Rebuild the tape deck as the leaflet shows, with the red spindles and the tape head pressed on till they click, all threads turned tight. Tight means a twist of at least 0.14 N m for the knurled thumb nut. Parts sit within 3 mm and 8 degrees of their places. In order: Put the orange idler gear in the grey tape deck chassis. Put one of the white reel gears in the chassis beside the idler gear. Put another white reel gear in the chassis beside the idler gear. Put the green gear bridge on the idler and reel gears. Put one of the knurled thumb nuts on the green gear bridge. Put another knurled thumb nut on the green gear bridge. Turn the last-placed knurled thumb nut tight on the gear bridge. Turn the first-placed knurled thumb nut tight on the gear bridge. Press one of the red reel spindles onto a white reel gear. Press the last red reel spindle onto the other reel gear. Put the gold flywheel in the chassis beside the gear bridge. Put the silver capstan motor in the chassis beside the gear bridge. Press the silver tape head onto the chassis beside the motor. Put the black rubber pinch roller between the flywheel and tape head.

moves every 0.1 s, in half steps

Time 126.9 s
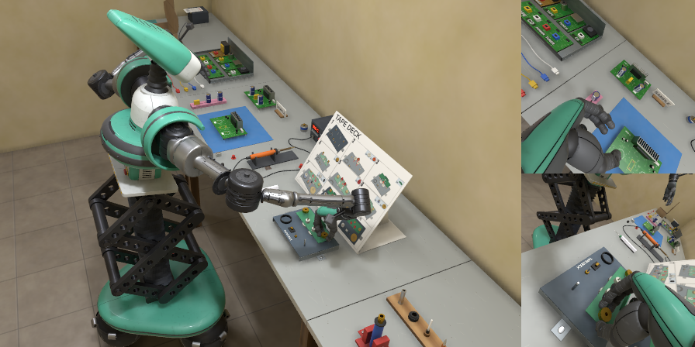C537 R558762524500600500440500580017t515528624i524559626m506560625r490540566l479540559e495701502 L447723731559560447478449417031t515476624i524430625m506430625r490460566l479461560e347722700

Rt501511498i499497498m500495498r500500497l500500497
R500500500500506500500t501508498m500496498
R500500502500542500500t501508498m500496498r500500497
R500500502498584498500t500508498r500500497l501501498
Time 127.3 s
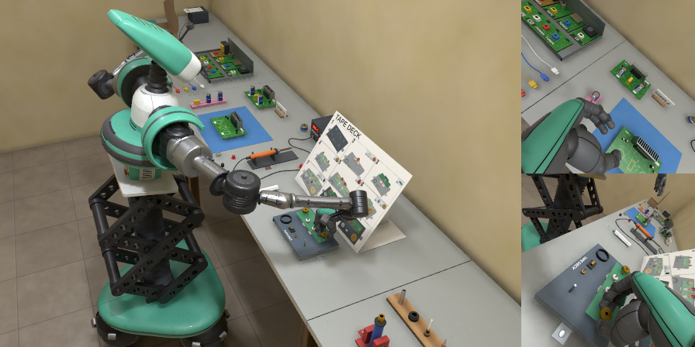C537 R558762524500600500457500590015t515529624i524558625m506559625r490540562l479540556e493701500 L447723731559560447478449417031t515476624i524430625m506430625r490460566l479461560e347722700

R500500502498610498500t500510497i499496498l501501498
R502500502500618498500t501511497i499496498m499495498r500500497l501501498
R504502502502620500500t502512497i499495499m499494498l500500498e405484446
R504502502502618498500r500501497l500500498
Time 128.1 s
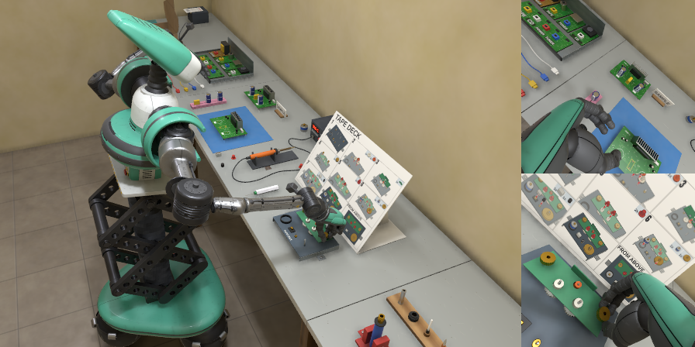C537 R560762524500600500582500557011t506531623i524558625m506556624r490541557l479541552e463695483 L447723731559560447478449417031t515476624i524430625m506430625r490460566l479461560e347722700

R496502504498582500500t510514497i498492498m500495499
R497502506500584500500r500502499
R497502506498588500500e516508505
R498502504498594500500
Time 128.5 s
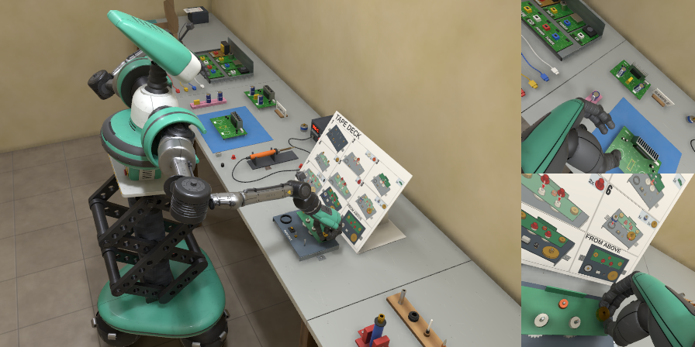C537 R559762523500600500600500493005t506535622i524558626m506553624r490543556l478542551e462694483 L447723731559560447478449417031t515476624i524430625m506430625r490460566l479461560e347722700

R498502504498602500500
R499502506498612500500
R501502506498618500500
R500502504496618500500
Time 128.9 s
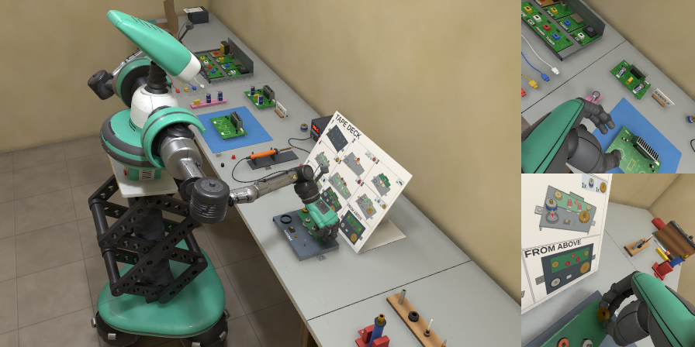C537 R558762523501600501566500425005t505535622i524558626m506553624r490543556l478542551e474697487 L447723731559560447478449417031t515476624i524430625m506430625r490460566l479461560e347723700

R502502504496618502500
R502502504498618502500
R502500504498618502500e582518563
R504500504498616502500
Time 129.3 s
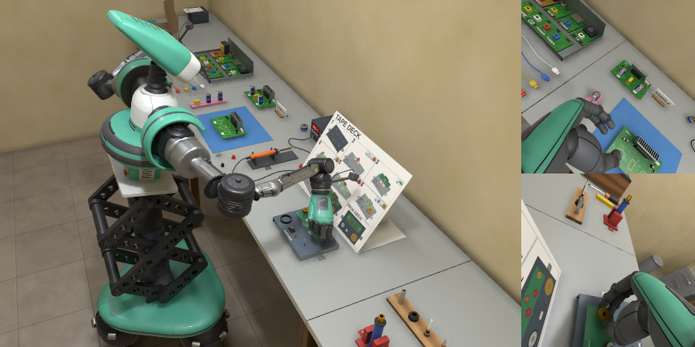C537 R557762523501600501489501401005t505535622i524558626m506553624r490543556l478542551e490702497 L447723731559560447478449417031t515476624i524430625m506430625r490460566l479461560e347723700

R506498503496582502500
R506500501498538502500
hold
hold
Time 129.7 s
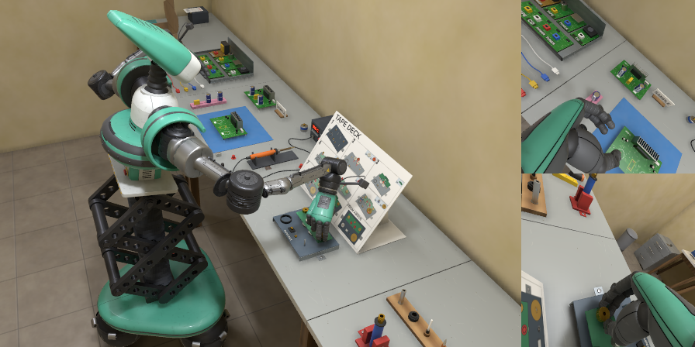C537 R557762524500600500464500407006t505535622i524558626m506553624r490543556l478542551e496704503 L447723731559560447478449417031t515476624i524430625m506430625r490460566l479461560e347723700

R508494501m500498499e507492505
R510488505500492500500t510503500i499498498m500504500r500499502l501499502e504486504
R510490505500454500500t510494502i500506499m500511501r500498506l501498505e484484483
R508492501502412500500t509490502i500508499m500513501r500498509
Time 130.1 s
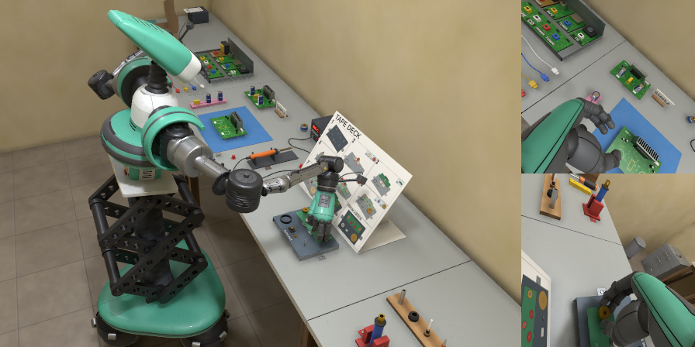C537 R558761524501600500484500401016t511531624i524563625m506562625r490541560l479540554e495701502 L447723731559560447478449417031t515476624i524430625m506430625r490460566l479461560e347722700

R504496500500388502500t507492501i500507499m500510500r500498507
R498498500500382502500i500505500m500507500r500499505l500500502
R496500500500382500500m500502500
R498498500502384500500l500500502
